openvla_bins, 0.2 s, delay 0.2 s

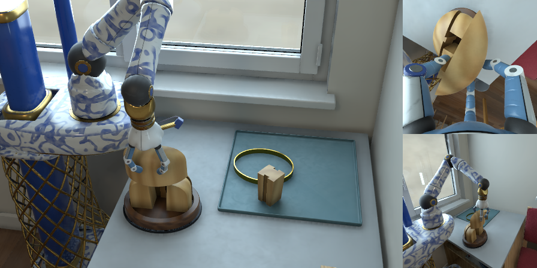R -134 80 1426, 7 73 68, -16 68 -71, 60, tips 0 -48 146, 27 18 145, -28 18 145. Base. Camera 1112, -2 -82 -57

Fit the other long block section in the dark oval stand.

129 155 147 128 128 128 80 128 128 128 128 128 128 128 128 128 128 128 128
